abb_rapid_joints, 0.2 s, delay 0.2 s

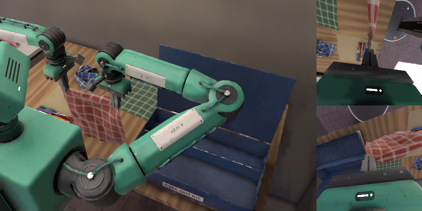R joints 109 37 -83 127 -67 95 -82, 394 -104 296, 0 0 -100, 10 100 0, 2. L joints 113 40 -89 128 114 -92 -2, 397 124 290, 1 0 -100, -100 -1 -1, 2. Torso joints 596. Base. Camera -251 -568 1041, 65 30 -69, 43 -90 1
T_ROB_R: MoveAbsJ [109.3,36.7,-83.3,126.7,-67.1,94.7,-82.4], vmax, fine, tool0;
T_ROB_R: g_MoveTo 1.9;
T_ROB_L: MoveAbsJ [113.4,40.4,-88.8,128.0,113.5,-91.6,-1.5], vmax, fine, tool0;
T_ROB_L: g_MoveTo 2.4;
Set_torso [596.0];
Set_base [0.0,0.0,0.0];

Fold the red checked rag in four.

T_ROB_R: MoveAbsJ [110.0,36.5,-82.3,127.4,-65.7,95.1,-81.9], vmax, fine, tool0;
T_ROB_R: g_MoveTo 0.1;
T_ROB_L: MoveAbsJ [114.6,40.4,-87.4,128.7,115.8,-92.3,-0.4], vmax, fine, tool0;
T_ROB_L: g_MoveTo 0.0;
Set_base [0.0,-0.1,0.0];
